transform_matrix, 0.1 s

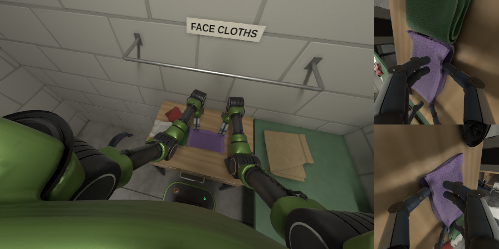R 538 -113 839, -59 13 -80, -78 17 60, 24, tips 0 -21 145, 12 20 146, -12 20 147. L 533 61 839, -60 -11 -79, 78 14 -61, 24, tips 0 21 145, 12 -20 146, -12 -20 146. Base. Head 14 60. Camera 100 16 1637, 48 12 -87, 24 -97 0
right matrix: -0.208 -0.779 -0.592 0.538 -0.978 0.165 0.126 -0.113 0.000 0.605 -0.796 0.839; gripper: 0.024; thumb: 0.000 -0.021 0.145; index: 0.012 0.020 0.146; middle: -0.012 0.020 0.147
left matrix: -0.177 0.780 -0.600 0.533 0.984 0.138 -0.110 0.061 -0.003 -0.610 -0.792 0.839; gripper: 0.024; thumb: 0.000 0.021 0.145; index: 0.012 -0.020 0.146; middle: -0.012 -0.020 0.146
base: 0.000 0.000 0.000
head: 0.243 1.046

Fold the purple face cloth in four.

right matrix: -0.213 -0.791 -0.574 0.544 -0.977 0.173 0.124 -0.114 0.001 0.587 -0.809 0.840; thumb: 0.000 -0.022 0.145
left matrix: -0.177 0.790 -0.587 0.538 0.984 0.142 -0.105 0.060 0.000 -0.596 -0.803 0.839; thumb: 0.000 0.021 0.146
